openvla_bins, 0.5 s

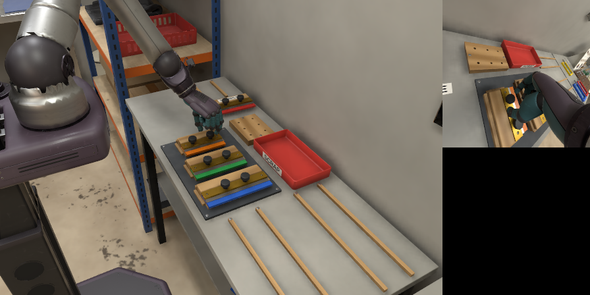R -39 -56 1114, 0 79 61, 95 20 -26, 22, tips 15 21 124, 15 73 125, 6 44 74, -10 41 66, -22 39 59. Base. Camera 1552, 0 -79 -61

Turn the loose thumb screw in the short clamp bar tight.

102 136 117 128 33 57 57 128 128 128 128 128 128 128 128 128 128 128 128 128 128 128 128 128 128
